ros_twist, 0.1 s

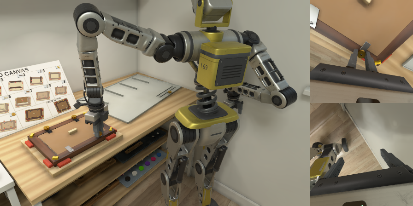R 113 -308 -16, -1 -20 -98, 11 -97 20, 110. L 91 492 64, 0 0 -100, 74 -67 0, 22. Base. Camera -733 581 637, 81 -35 -46, -38 -92 4

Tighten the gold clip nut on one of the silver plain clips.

right_twist: {linear: {x: 0.000, y: 0.000, z: 0.000}, angular: {x: 0.00, y: 0.00, z: 0.00}}
right_gripper: {position: 0.110}
left_twist: {linear: {x: 0.000, y: 0.000, z: 0.000}, angular: {x: 0.00, y: 0.00, z: 0.00}}
left_gripper: {position: 0.000}
cmd_vel: {linear: {x: 0.000, y: 0.000}, angular: {z: 0.00}}
